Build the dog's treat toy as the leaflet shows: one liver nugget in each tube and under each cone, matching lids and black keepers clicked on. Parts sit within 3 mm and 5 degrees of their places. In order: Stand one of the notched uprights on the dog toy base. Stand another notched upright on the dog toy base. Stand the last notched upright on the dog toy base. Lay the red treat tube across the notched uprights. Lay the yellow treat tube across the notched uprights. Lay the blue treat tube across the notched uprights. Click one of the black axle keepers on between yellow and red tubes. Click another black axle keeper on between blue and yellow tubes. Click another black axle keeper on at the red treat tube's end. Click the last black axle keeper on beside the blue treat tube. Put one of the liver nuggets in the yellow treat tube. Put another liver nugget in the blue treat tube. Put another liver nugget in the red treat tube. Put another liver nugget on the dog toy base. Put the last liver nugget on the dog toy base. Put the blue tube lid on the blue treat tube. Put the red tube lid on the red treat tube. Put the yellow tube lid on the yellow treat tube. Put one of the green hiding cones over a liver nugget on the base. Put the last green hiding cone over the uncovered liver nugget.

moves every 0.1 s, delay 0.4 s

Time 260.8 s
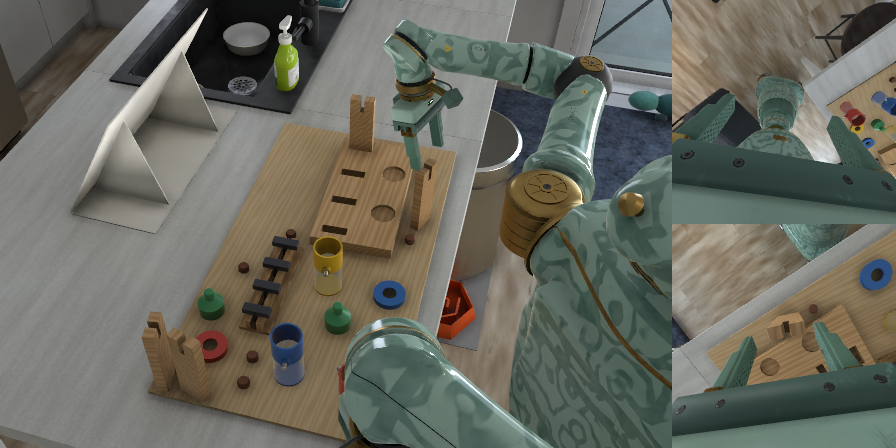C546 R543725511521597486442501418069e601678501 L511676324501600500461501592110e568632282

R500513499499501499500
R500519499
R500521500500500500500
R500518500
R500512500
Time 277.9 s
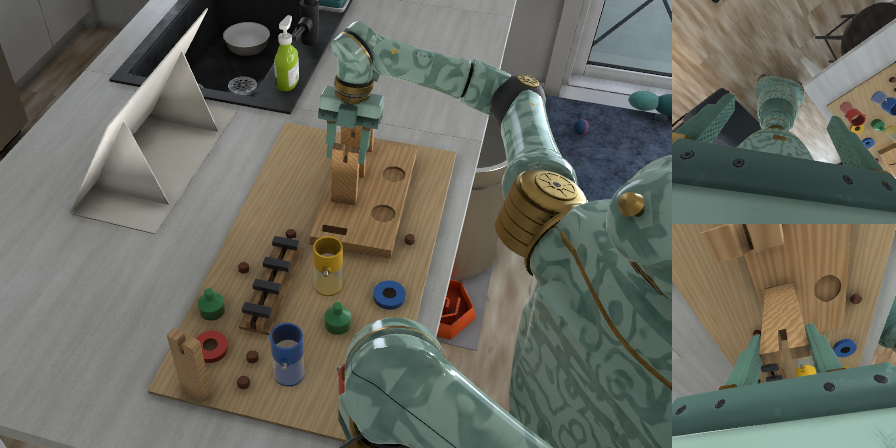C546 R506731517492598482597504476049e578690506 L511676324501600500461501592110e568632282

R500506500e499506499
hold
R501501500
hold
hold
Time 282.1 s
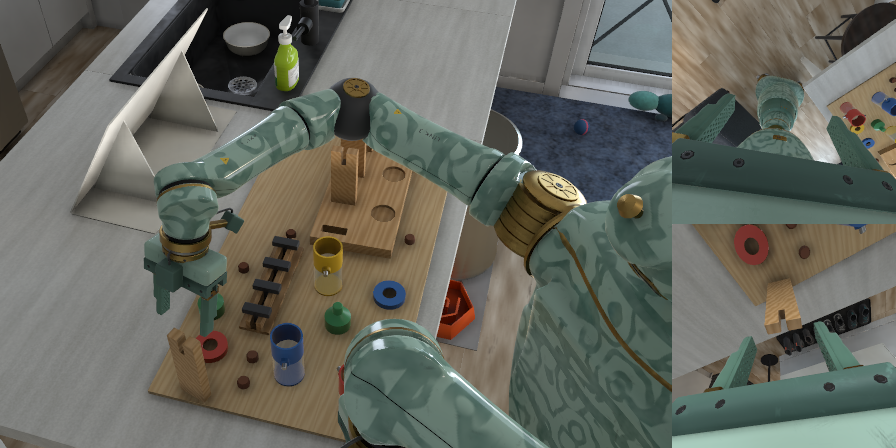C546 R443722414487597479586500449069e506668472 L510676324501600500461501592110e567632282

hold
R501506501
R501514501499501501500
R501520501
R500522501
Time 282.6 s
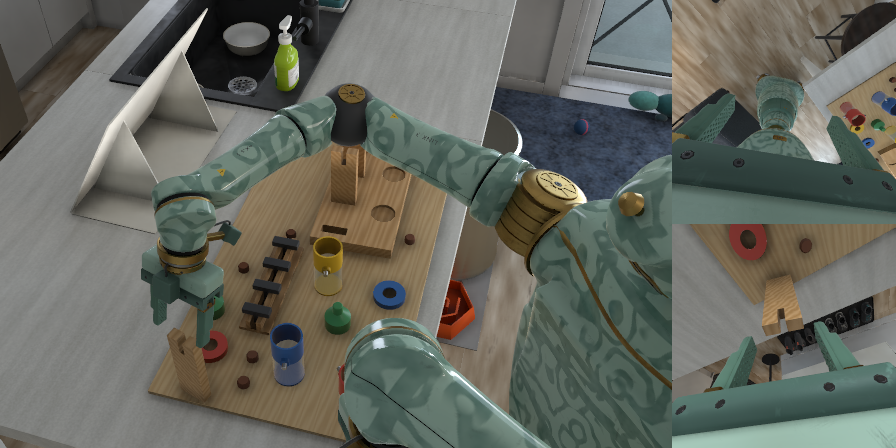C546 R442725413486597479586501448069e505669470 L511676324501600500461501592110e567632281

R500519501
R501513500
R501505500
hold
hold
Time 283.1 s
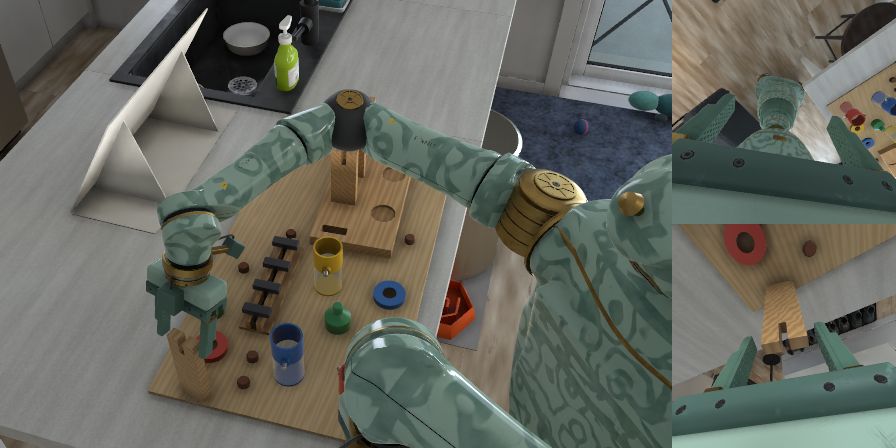C546 R442734413485596478585501448069e505673471 L511676324501600500461501592110e567632281

R500500500500500500466
hold
hold
hold
hold
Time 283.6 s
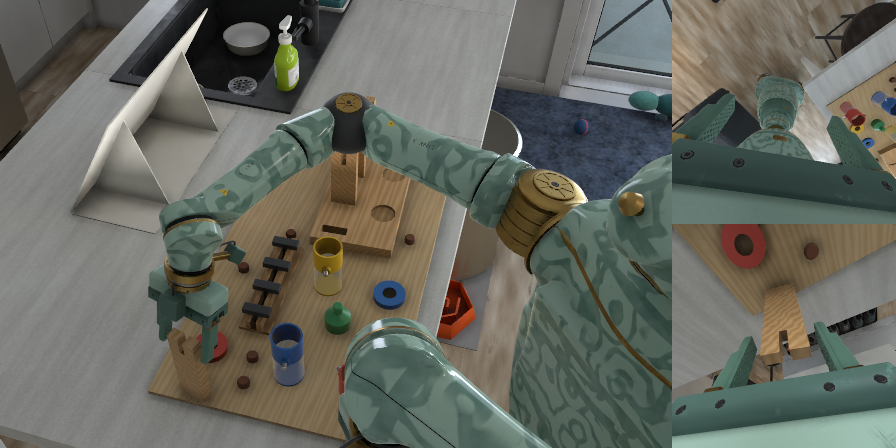C546 R442736413485596478585501448069e505674471 L511676324501600500461501592110e567632281

R501499500
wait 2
R501489501
R502478502
R507474509501499500500
R513475517501498500500
R521477530501497500500
R528479541502496499500
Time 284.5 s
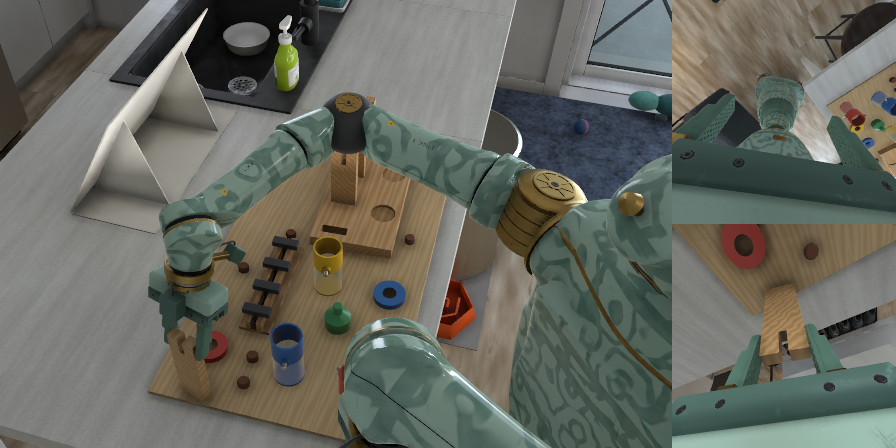C546 R442735413485596478585501448049e505674471 L510676324501600500461501592110e567632281

R533481546502495499500
R534481547502495499500
R533481547503495499500
R533481547503495499500
R533481546502495499500
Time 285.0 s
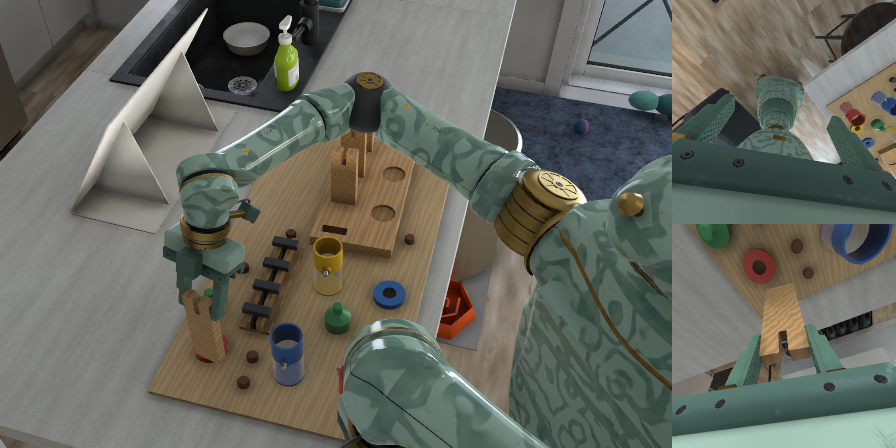C546 R450723425486597479587502451049e514671482 L510676324501600500461501592110e567632281

R533481546502494499500
R533481546503494499500
R533482546503495499500e529520512
R533488547502495499500e528520510
R533494547502495499500e533512511
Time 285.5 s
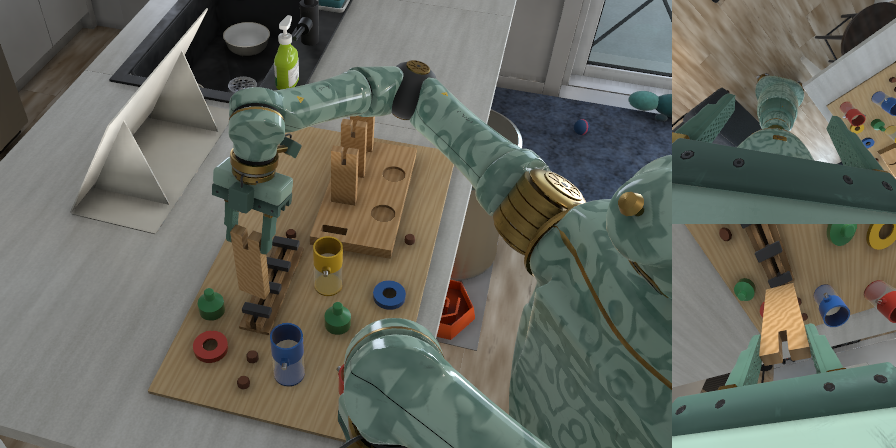C546 R467713449488598482591504459049e532678497 L510676324501600500461501592110e567632281

R532500545502495499500e538502511
R530506542503496499500e540496510
R525517536502496499500e539497507
R521529531502497499500e537502505
R518537528502497500500e532508501
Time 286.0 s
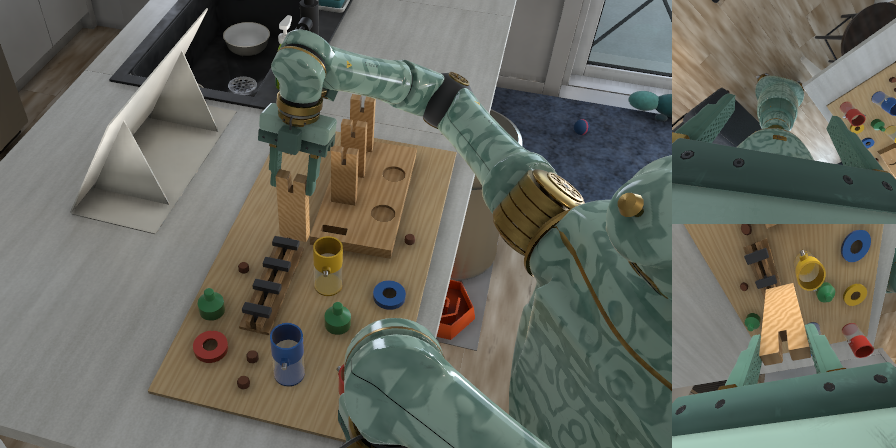C546 R484706473490598484595505468049e549687504 L510676324501600500461501592110e567632281

R516538524502497500500e528513499
R512530517e520511499
R508520510e512507499
R504510504e505504499
R501503501e502501500
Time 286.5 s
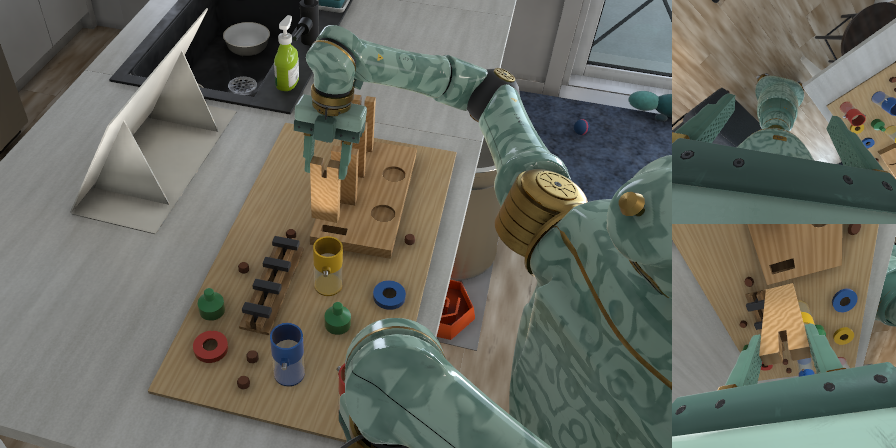C546 R496715490492599487596504474049e568688507 L511676324501600500461501592110e567633281

Re500499500
hold
hold
R499502499
R499505499
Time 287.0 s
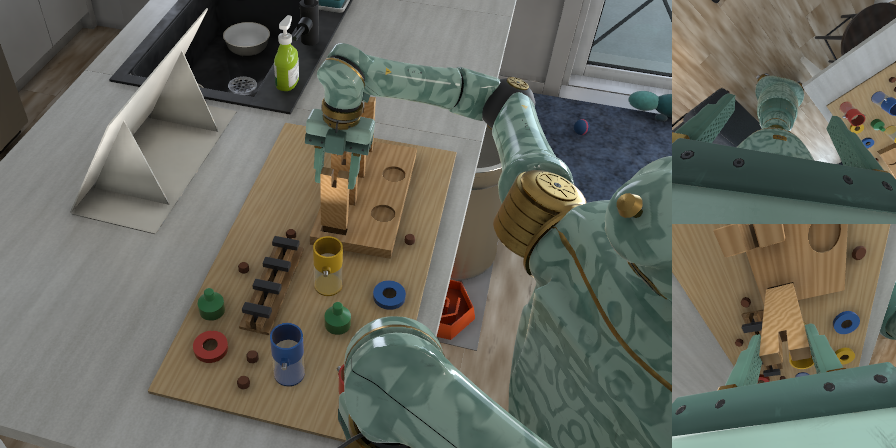C546 R500727496492599488597505476049e574692506 L510675324501600500461501592110e568632282

R499506499
R500504499
R502502498
R503501497
R502500501497499500500
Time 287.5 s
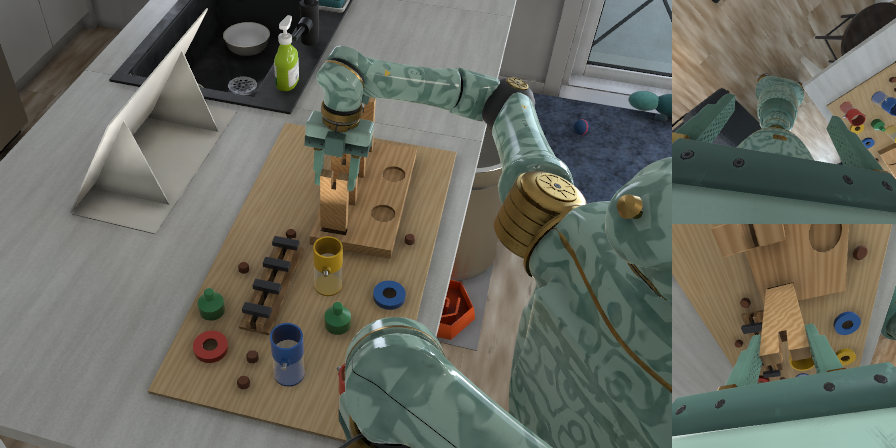C546 R500729496492599488597505476049e574692506 L511676324501600500461501592110e568633282

R500501506493499499500
R499502510491500498500e495505499
R499504510492500499500e497505499
R499506506495500499500
R500508503
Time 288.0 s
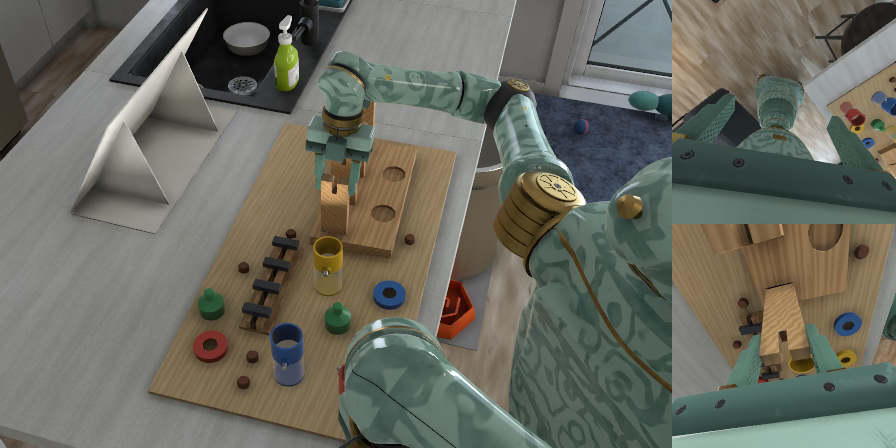C546 R500730495492599488597505476049e575693506 L511676324501600500461501592110e568633282

R500506501
R500506500
hold
hold
hold
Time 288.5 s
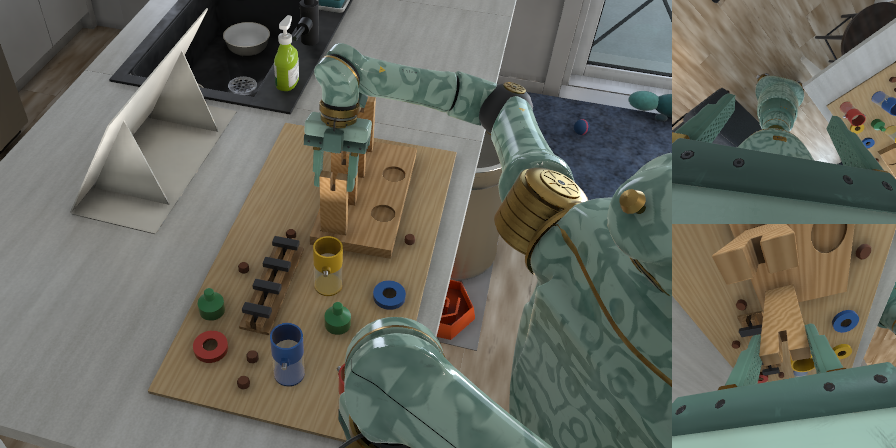C546 R500732499494597475597500477049e573694506 L511676324501600499461501592110e567632281

R501499500500500500511
hold
hold
R500500500
hold
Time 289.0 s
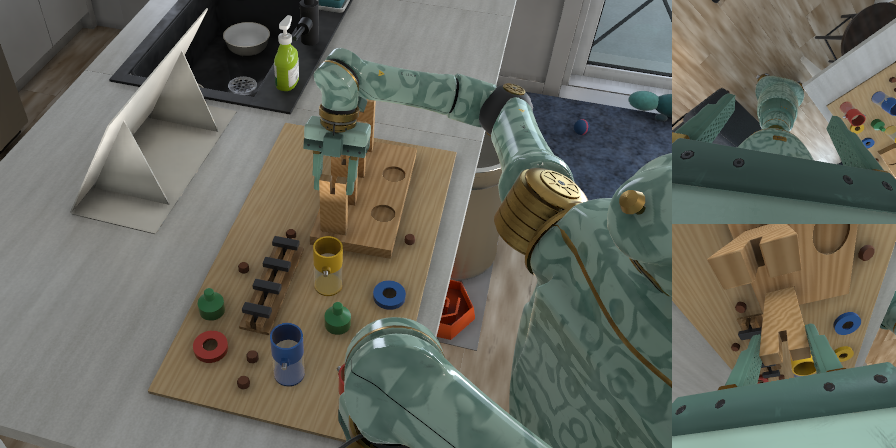C546 R500735499494597475597500477049e573695506 L511676324501600500461501592110e567632281

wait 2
R501489500
R501477499
R501469496500499500500
R501469493501498500500e495489502
R502476486501496500500e497494501
R503486478502494500511e496499500
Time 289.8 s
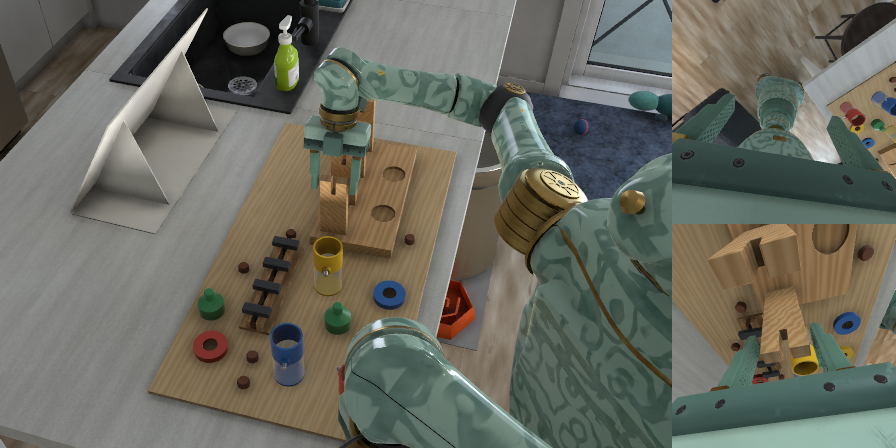C546 R500733499494597475597500476060e573694506 L511676324501600500461501592110e567632281

R504497464503490501500
R505505452504487501500
R505508445504485501500
R505508444504484501500e484506499
R506509444504484501500e477503498
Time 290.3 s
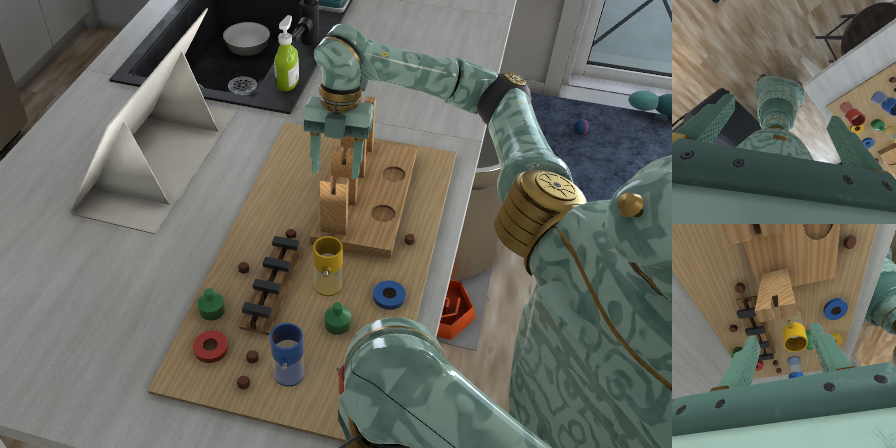C546 R500720494495597477598501482069e572690506 L510676324501600499461501592110e568632282

R506509444504484501500e473500498
R506509444504484500500e465495496
R505508444504484501500
R505509443504484501500
R505508443504484501500
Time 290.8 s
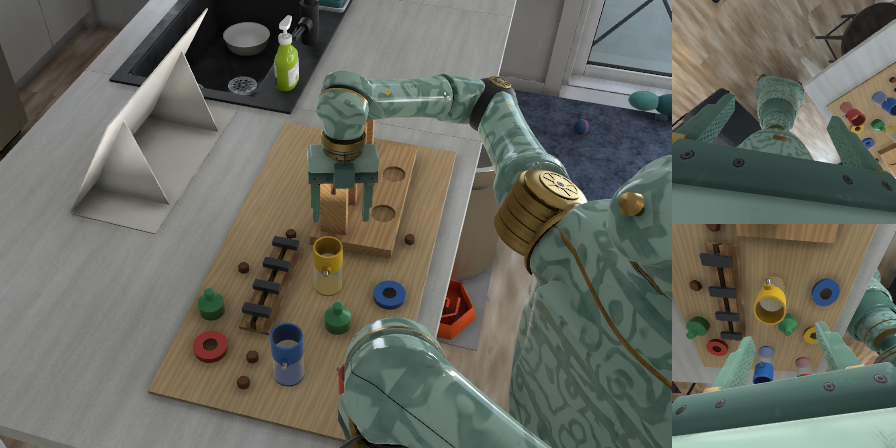C546 R502724466498599484600504508071e565691506 L511676324501600499461501592110e567632282

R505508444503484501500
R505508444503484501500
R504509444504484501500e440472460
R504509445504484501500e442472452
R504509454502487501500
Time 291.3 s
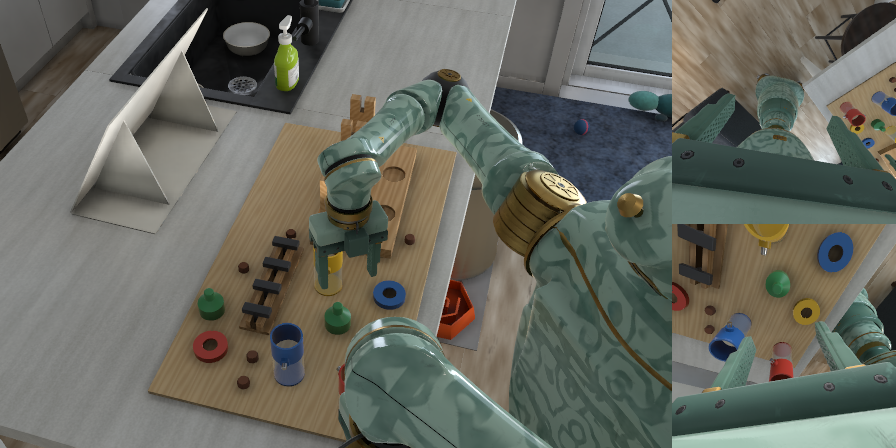C546 R504728437500600493593503536071e542684502 L511676324501600499461501592110e568632282

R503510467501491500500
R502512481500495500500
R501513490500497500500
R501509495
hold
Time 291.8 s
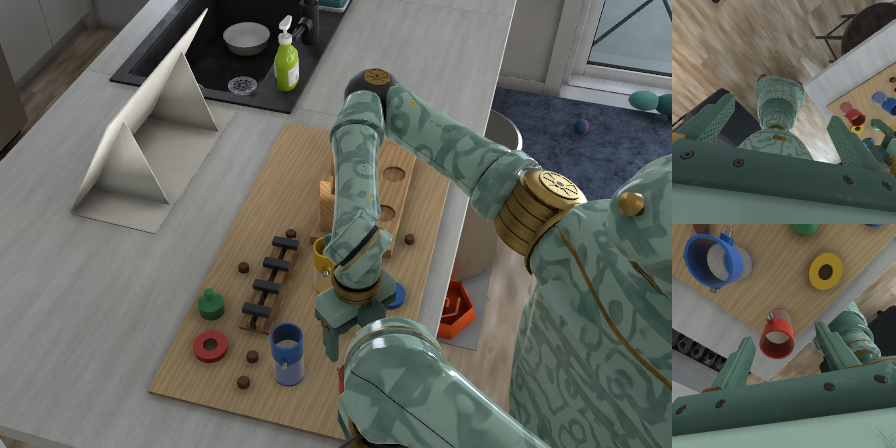C546 R506733410499600500580500560071e513671481 L510676324501600499461501592110e567632282

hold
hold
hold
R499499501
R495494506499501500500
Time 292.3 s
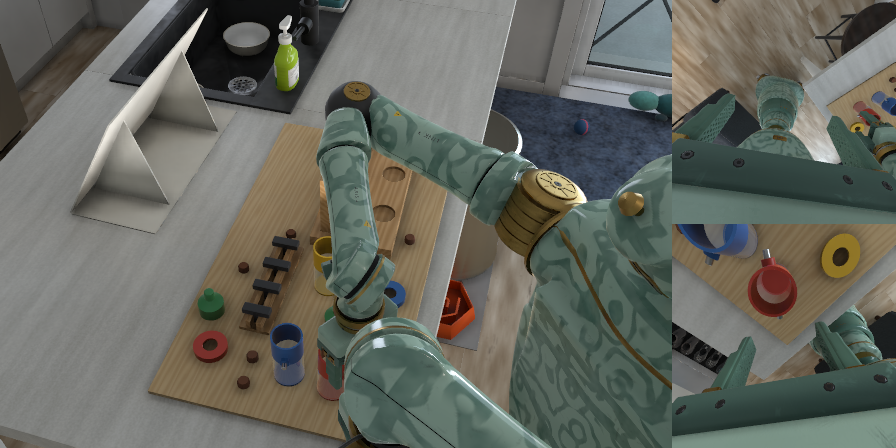C546 R507738404499600501577500564071e508671474 L510676324501600500461501592110e567632282

R491488512499502500500
R487486516500502500500
R485489517500502500500
R486497516500503500500
R489504514
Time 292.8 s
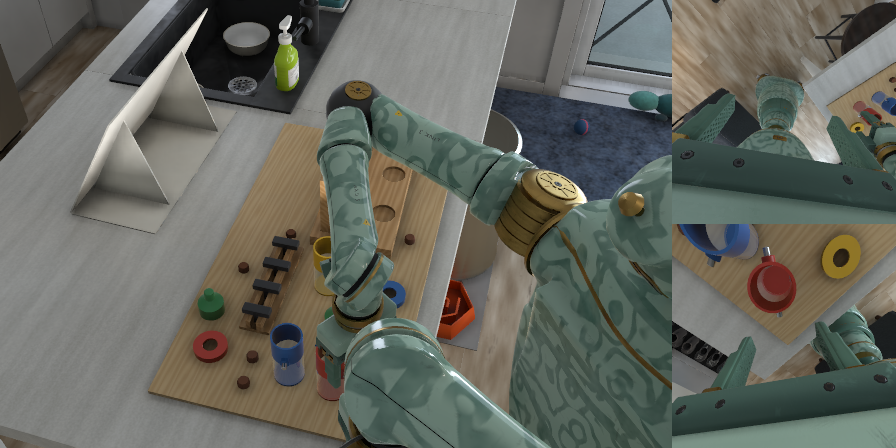C546 R506737405499600501577500564071e509671476 L510676324501600500461501592110e567632281

R492510510500501501500
R495512505500501501500
R498509502
hold
hold
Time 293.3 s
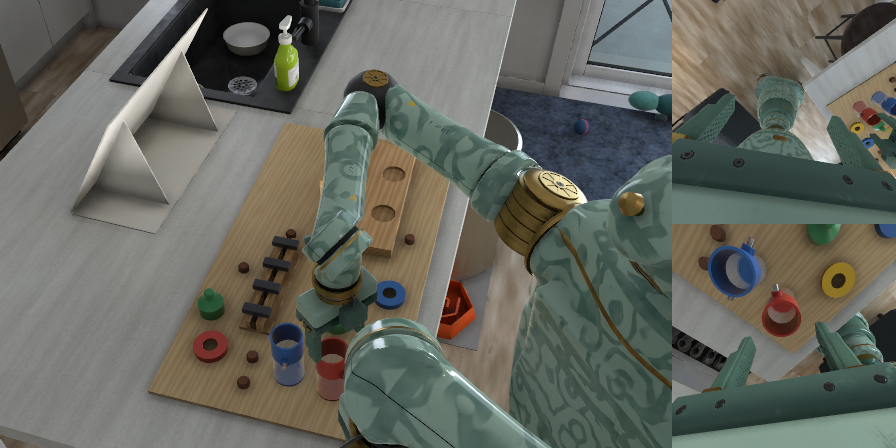C546 R499734413500600500580500561071e515672483 L511676324501600500461501592110e567632281

hold
R501505500
R501512499
R501518499
R500520500
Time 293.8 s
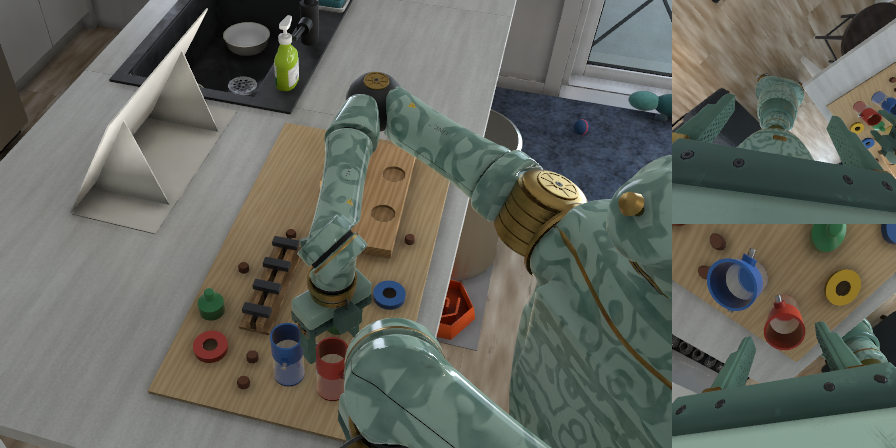C546 R498737415499600500580501560071e516674484 L511676324501600500461501592110e567632281

R500517500
R500511500
R500505500
hold
hold
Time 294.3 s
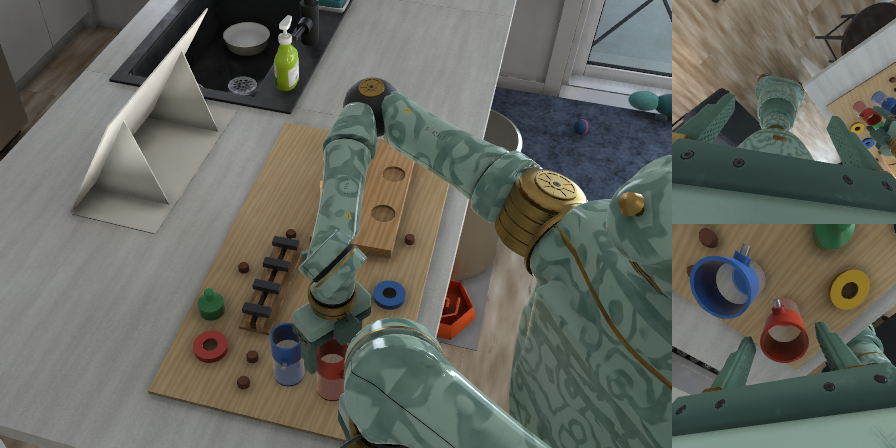C546 R498745415499600500580501560071e515676483 L511676324501600500461501592110e567632281

R501500500500500500466
hold
hold
R500499500
hold
hold
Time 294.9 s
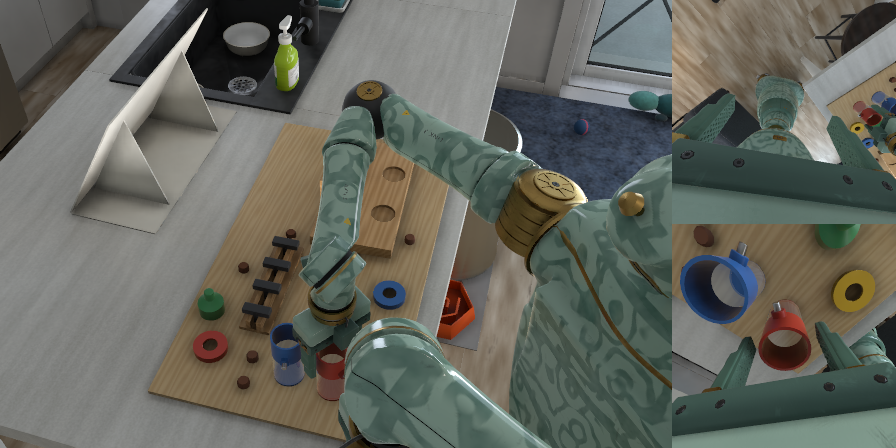C546 R498747414499600500580501560071e514677483 L511676324501600500461501592110e567632281

R501489501
R501479503
R502473512500502500500
R503472524500505500500
R505470537501507500500
R506469546501508500500
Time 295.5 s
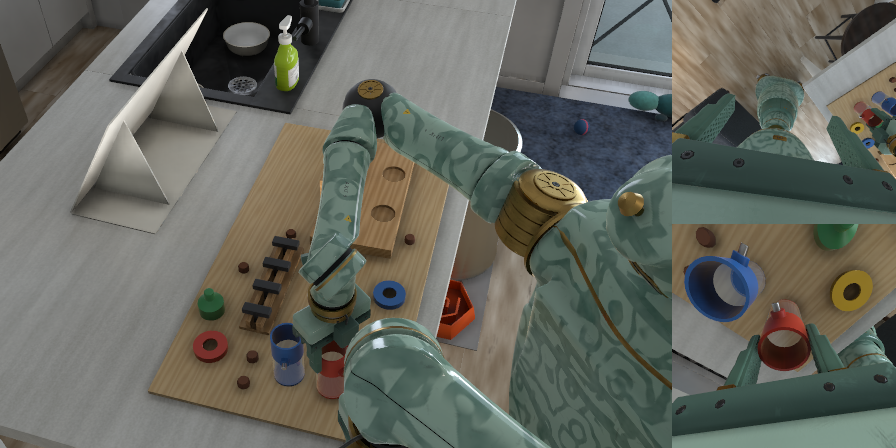C546 R498746415499600500580501560051e514677483 L510676324501600500461501592110e567632281

R506470549501509500500
R506470549501510499500
R506470549501510499500e538521517
R507471550501510499500
R507474551501510499500
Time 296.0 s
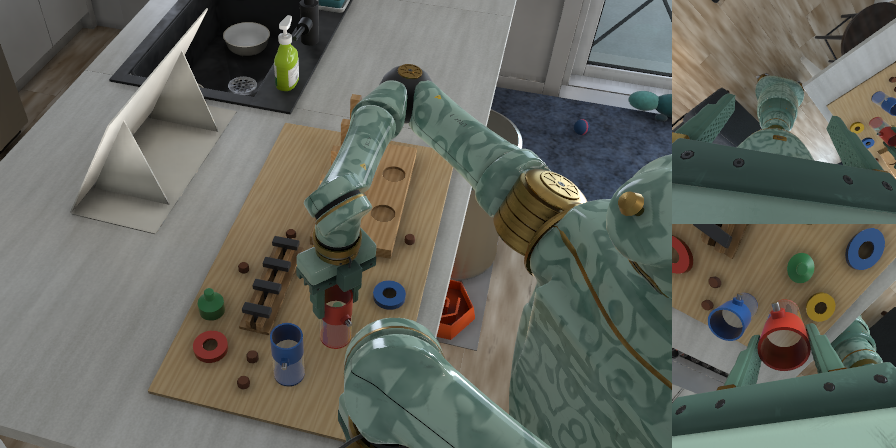C546 R500729431498600499586502551051e529678495 L511676324501600500461501592110e567632281

R506476553501510499500e537497510 Le499500500
R506478554501510500500e539486509 Le500500500
R506478554501510500500e539479507
R506479553501510500500e536474504
R505481553501510500500e534473502
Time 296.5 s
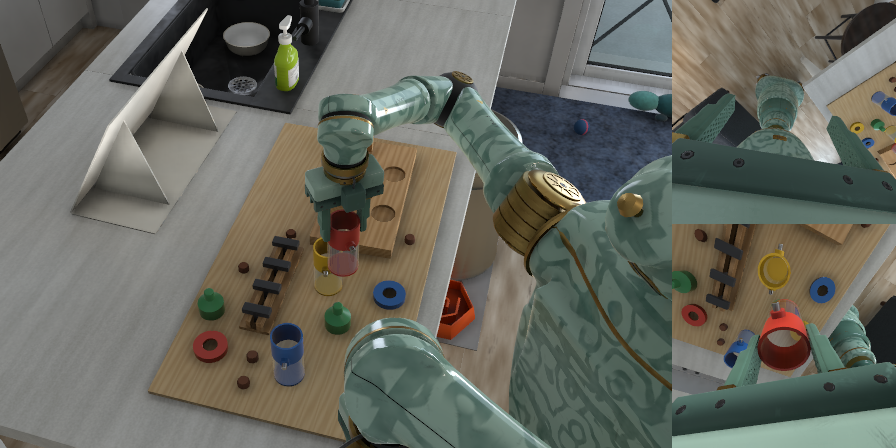C546 R503715457499600499593501535051e549687504 L511676324501600500461501592110e568632281

R505486555501510500500e531472499
R505491557501511500500e526478498
R506495558501511500500e520487498
R506496559501511500500
R506496559501511500500
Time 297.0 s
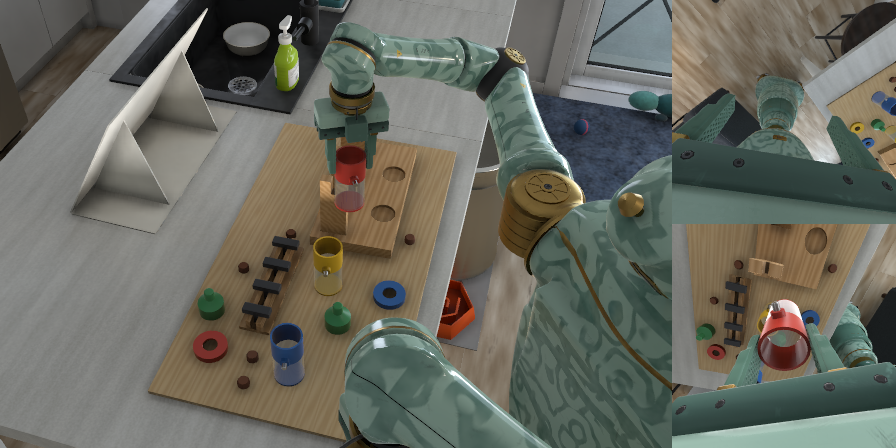C546 R506705485499600500598501518051e568677507 L511676324501600500461501592110e567632282

R506496559501511500500
R506496559501511500500
R506496560501511500500
R505496559501511500500
R505497556502511500500
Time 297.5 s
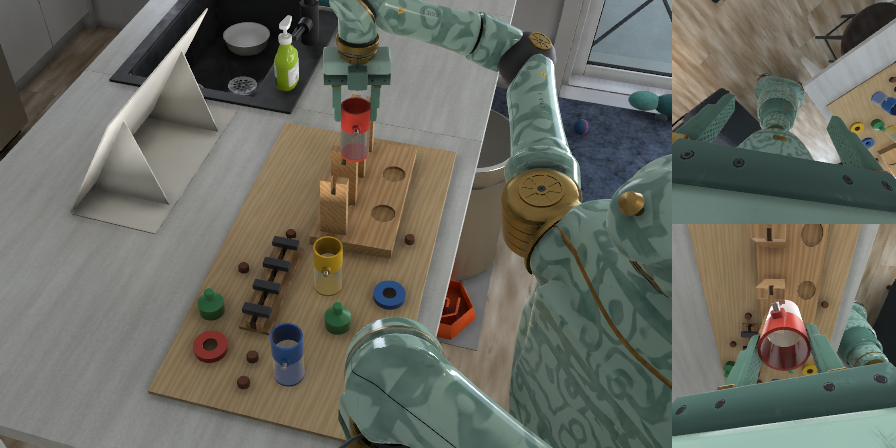C546 R510702515500600499600500499051e578669506 L511676324501600500461501592110e567632281

R504501544502508500500
R503506529502505500500
R502510517501503500500
R501512510501502500500
R500509505
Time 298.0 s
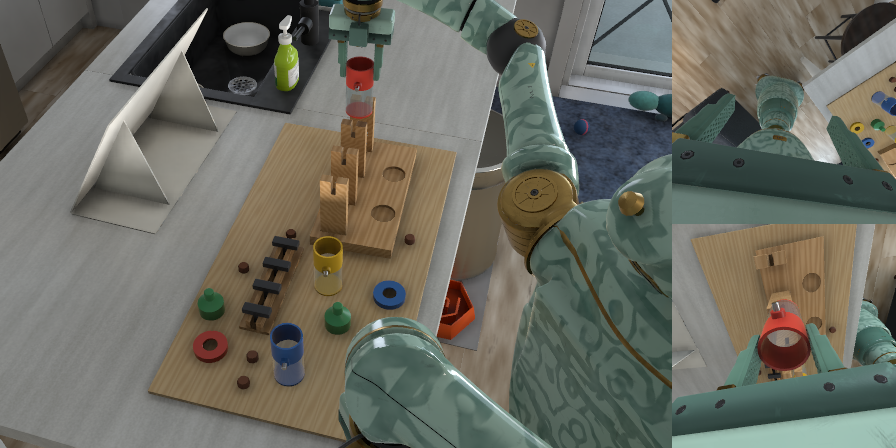C546 R513700544500600500598500480051e572663505 L511676324501600500461501592110e568632281

hold
hold
hold
R500508500
R499519502500501499500e499513502
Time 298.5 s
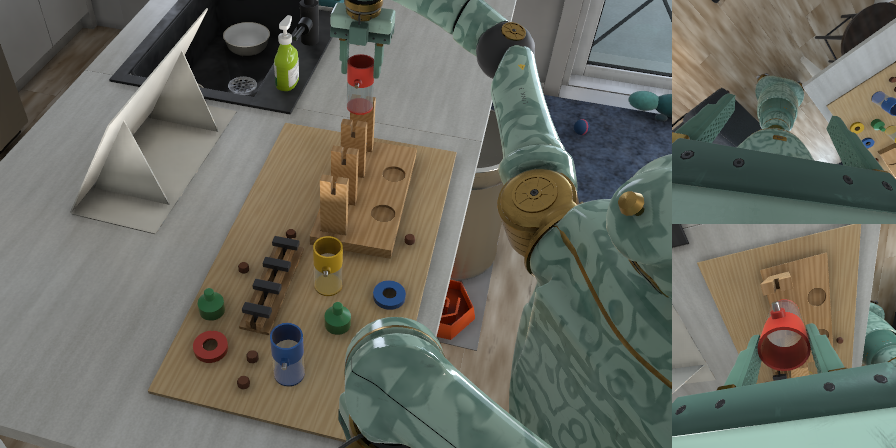C546 R513705551500600501597501476051e568665505 L511676324501600500461501592110e567632281

R499531502502501499500e503519503
R500537502504500499500e508522503
R501533500505500499500
R501523499504500499500
R501514499
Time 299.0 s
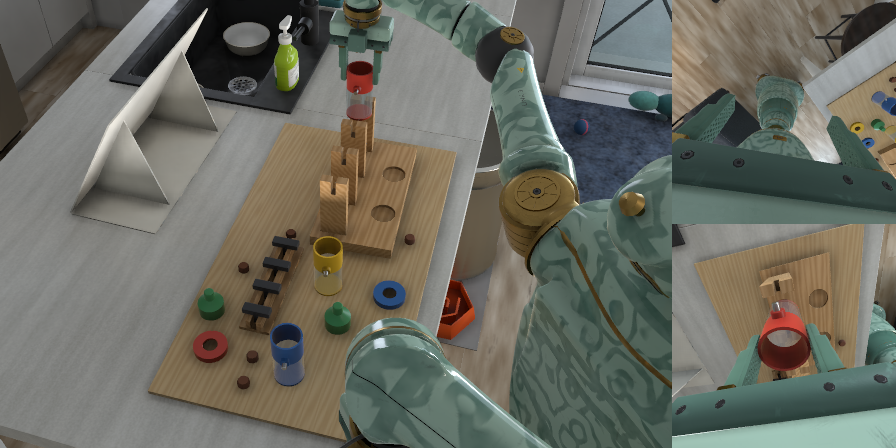C546 R513710551500600501597500475051e568667506 L511676324501600500461501592110e567632281

R500507500
R500503499
R500502498
R501503498499500500500
R501504500497500501500
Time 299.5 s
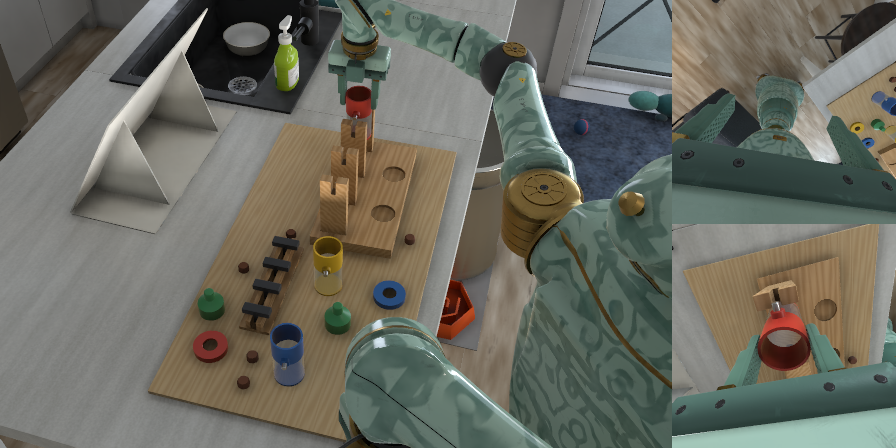C546 R513724551502600507597500476051e571675507 L511676324501600500461501592110e567632281

R500506501496500501500
R500507502495500501500
R500505501497500501500
hold
R501499499
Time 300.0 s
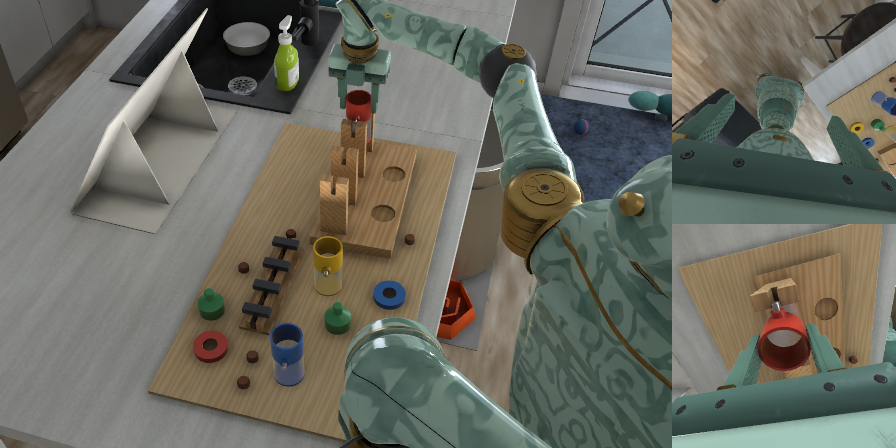C546 R513726551501600504597500476051e571676507 L511676324501600500461501592110e567632281

hold
R501500500
R500505500
R500510500
R500510500
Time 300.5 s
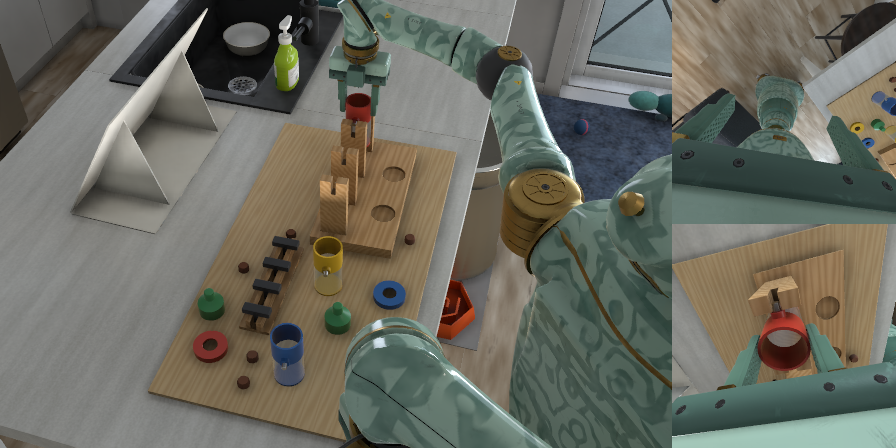C546 R513728551500600501597500476051e570677507 L511676324501600500461501592110e567632281

R501507500500500500512
R501503500
hold
hold
hold
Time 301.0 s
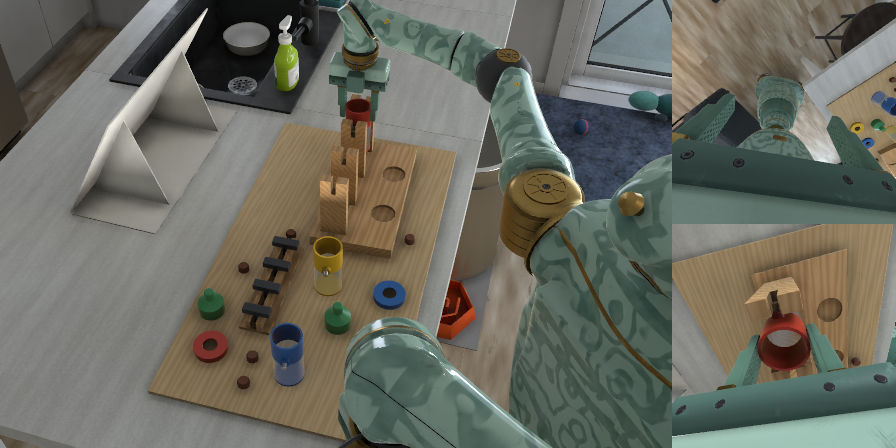C546 R513732551500600501597500476052e570678507 L511676324501600500461501592110e567632281

hold
R500489499e499499500
R500479499
R500472496
R499472492
R498479485500499500500
R496487477500498500509
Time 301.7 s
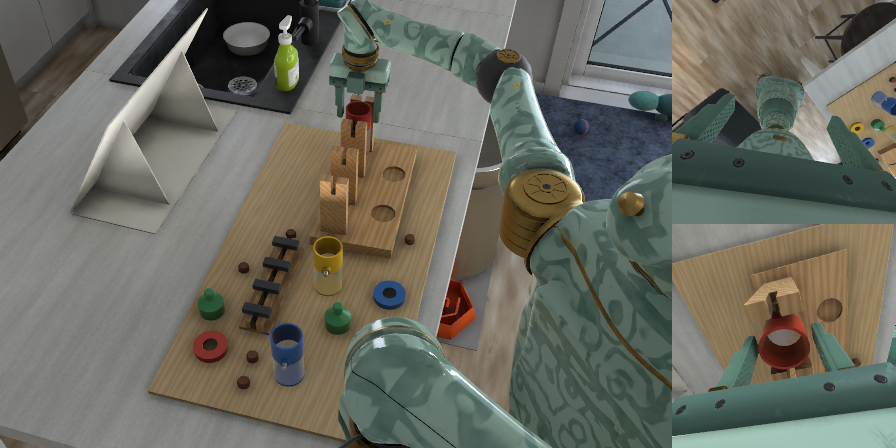C546 R513731551500600501597500475063e570678507 L511676324501600499461501592110e567632282

R494496463e511503501
R491501451500498500500e514507500
R490504445499497500500e511509500
R491505444499497500500e506508500
R490505444499497500500e499509501
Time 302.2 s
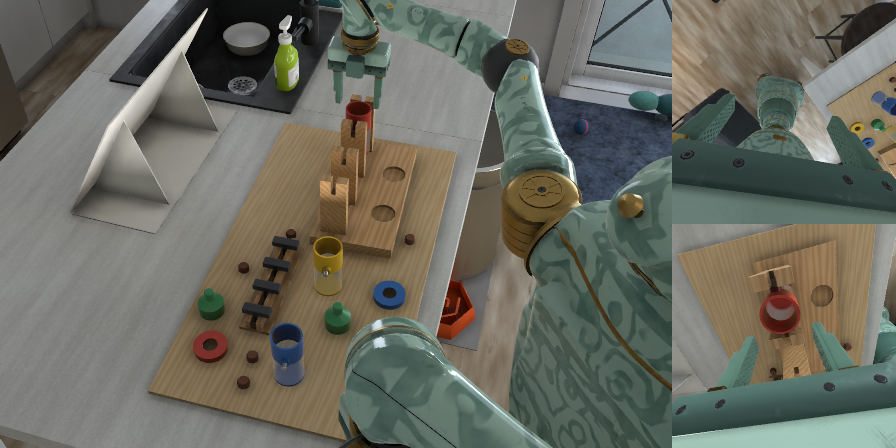C546 R512719545500600501597500477072e573673507 L511676324501600499461501592110e568632282

R490505444e494510501
R490504443499498500500e491509501
R490505444500497500500e485508500
R490506446499497500500e482507500
R491509448499497500500e480506500
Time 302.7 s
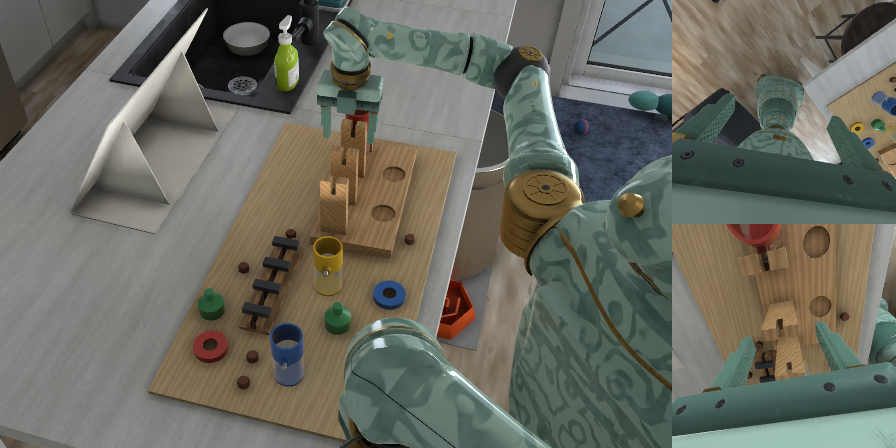C546 R507721518500600502598500481072e577677507 L511676324501600499461501592110e567632282

R491515450e479507500
R491521451499498500500e475509499
R492522456499498500500e476507498
R493519464499498500500e479505498
R496517477e485506498
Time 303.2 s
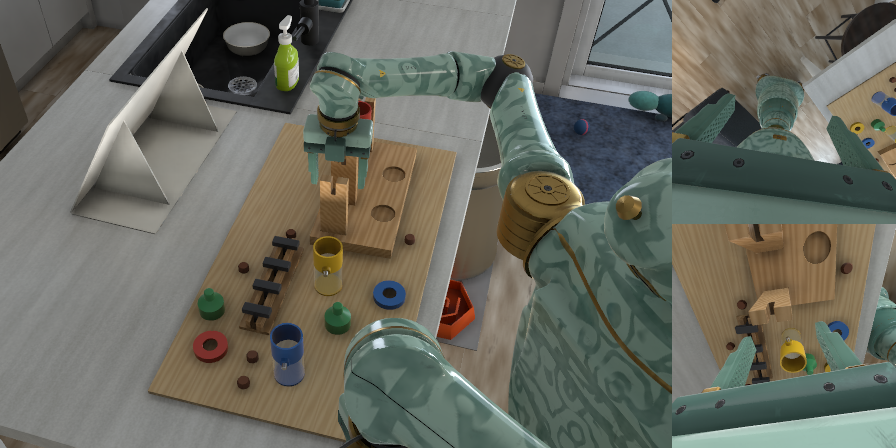C546 R501724493500600501599501485072e570681507 L510676324501600499461501592110e568632282

R498515488e493503499
R500510496e499502500
hold
hold
hold
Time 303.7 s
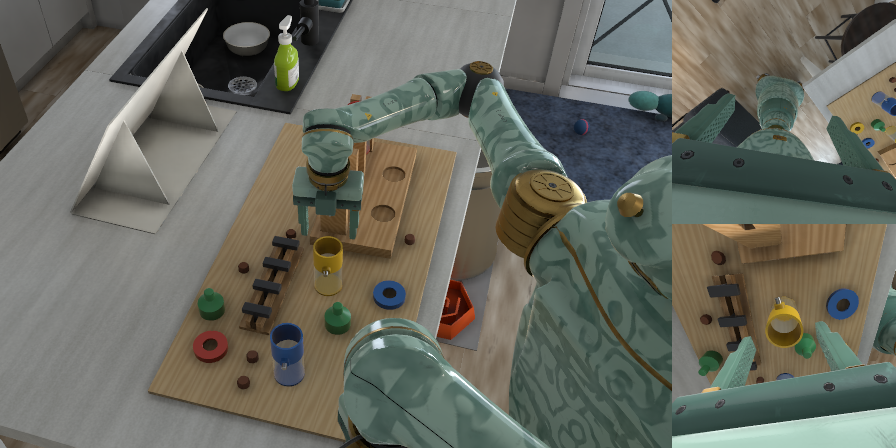C546 R497735470500600501599500488072e559684506 L510676324501600500461501592110e567632282

R500505500500499500500
R500512501
R500518501500499500500
R500520500
R500517500
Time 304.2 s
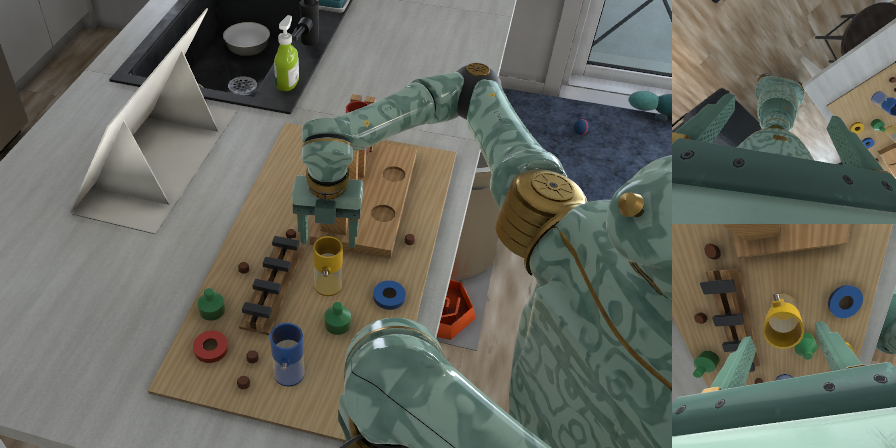C546 R497737469500600500599500488072e559685506 L511676324501600500461501592110e568632281

R500512500
hold
hold
hold
R500500500500500500466
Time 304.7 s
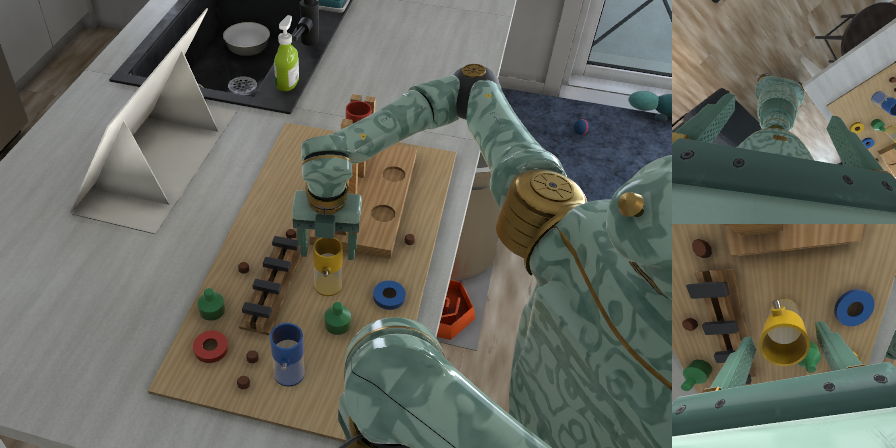C546 R496746470500600501599500490072e558685506 L511676324501600500461501592110e567632282

hold
hold
hold
hold
hold
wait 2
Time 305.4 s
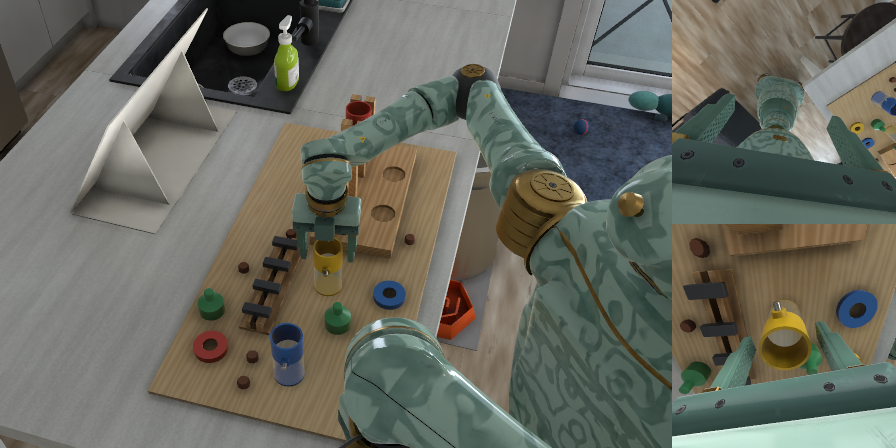C546 R496747470500600500599500489072e558685506 L511676324501600500461501592110e567632282

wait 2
R501490500
R501478502
R502464506e506498501
R503454510e505497500
R503448512501501500500e505493501
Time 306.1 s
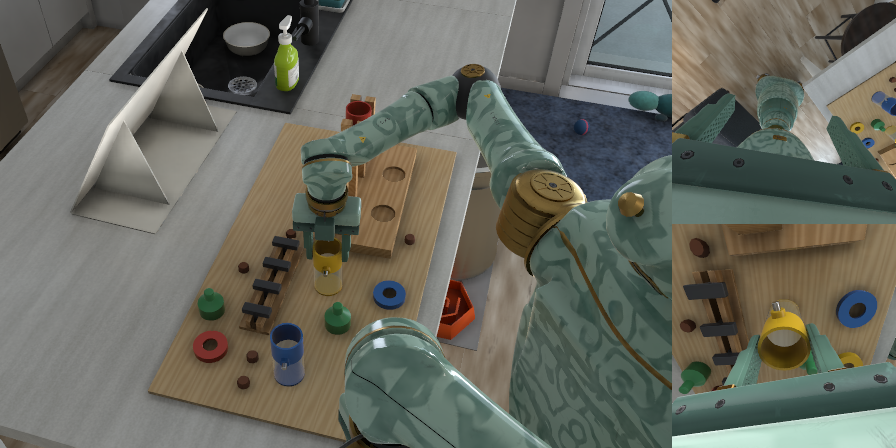C546 R496747470500600500599500489051e558685506 L511676324501600500461501592110e567632282

R503448513e500490500
R503448513500501499500
R503450514
R504459517500501500500
R504470523500502500500e510479500
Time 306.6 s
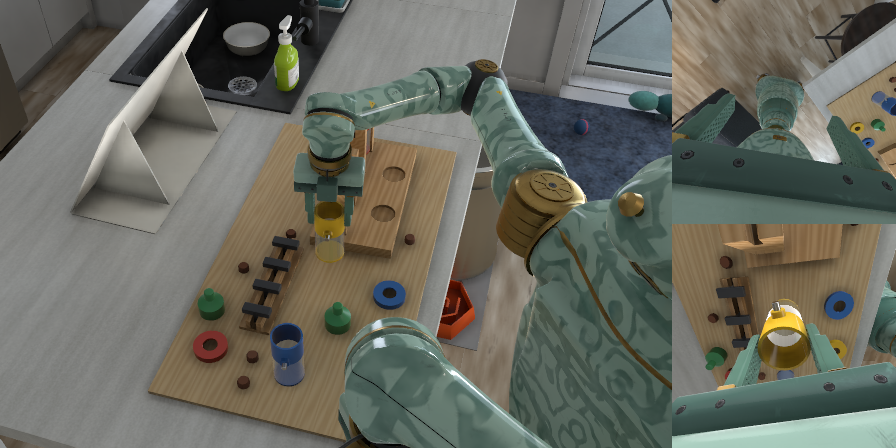C546 R497726474499600501599501489051e561683506 L511676324501600500461501592110e567632282

R506482534e518479500
R508489543500503500500
R509493550500504500500
R509494553501503500500
R509494554501503500500
